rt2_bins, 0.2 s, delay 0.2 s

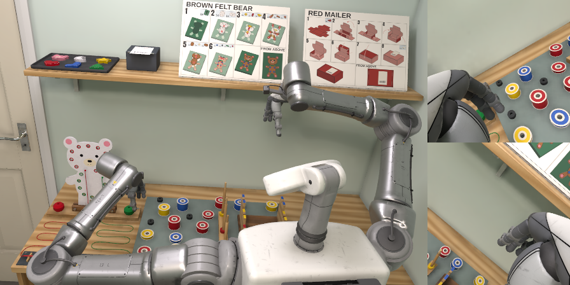R 556 -35 562, 0 0 -100, 100 0 0, 104, tips 9 -10 133, 25 112 135, 7 113 135, -11 113 131. L 552 425 250, -7 -18 -98, -98 17 4, 65, tips 12 -11 134, 26 -92 136, 6 -91 135, -11 -43 71. Base. Camera -537 326 1058, 88 -13 -46, -11 -99 7

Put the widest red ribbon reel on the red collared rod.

0 128 128 128 128 128 128 0 128 128 128 128 128 128 128 128 128 128 128 128 153 108 107 115 132 116 101 128 128 128 128 128 128 128 128 128 127 128 128 128 128 128
